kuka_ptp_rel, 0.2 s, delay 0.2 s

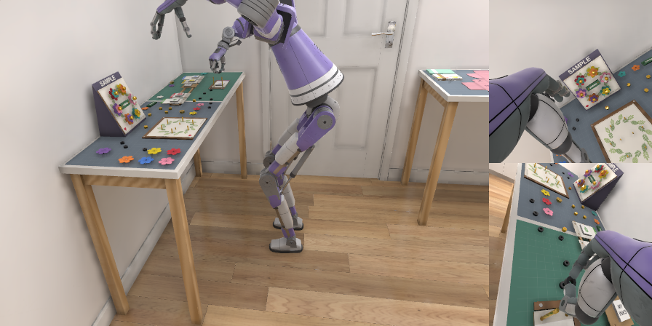R joints 107 89 -98 118 109 -40 -45, 400 -284 887, 3 5 -100, 51 86 6, 4, tips 18 33 106, 18 59 108, 7 45 64, -10 42 57. L joints 45 106 16 123 101 -78 37, 398 325 1180, 0 0 -100, -100 0 0, 96, tips 15 12 123, 21 -106 124, 4 -106 125, -13 -107 122. Torso joints 412. Base. Camera -70 1551 1346, 17 -86 -48, -99 -16 -5

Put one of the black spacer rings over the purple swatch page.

R: PTP_REL {A1 -0.50, A2 0.16, A3 -0.31, A4 -0.69, A5 0.92, A6 0.33, A7 -1.68}
R: GRIP(0.1)
L: PTP_REL {A1 0.14, A2 -0.07, A3 -0.03, A4 0.06, A5 -0.01, A6 -0.10, A7 0.03}
